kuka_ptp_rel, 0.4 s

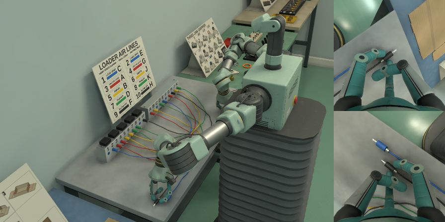R joints 84 45 -118 135 -155 118 145, 320 -295 19, 0 -43 -91, 0 91 -43, 29, tips 0 29 103, 17 9 147, -17 9 146. L joints 88 76 -120 126 -157 104 115, 321 481 18, 0 42 -91, 1 91 42, 28, tips 0 -28 103, 17 -9 146, -17 -9 146. Torso joints 396. Base. Camera -312 1406 1160, 43 -72 -54, -87 -49 -5

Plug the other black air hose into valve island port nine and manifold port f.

L: GRIP(20.0)
L: SET_index({index_x -12.7, index_y 7.2, index_z -6.2})
L: SET_middle({middle_x 2.1, middle_y 0.3, middle_z 0.9})
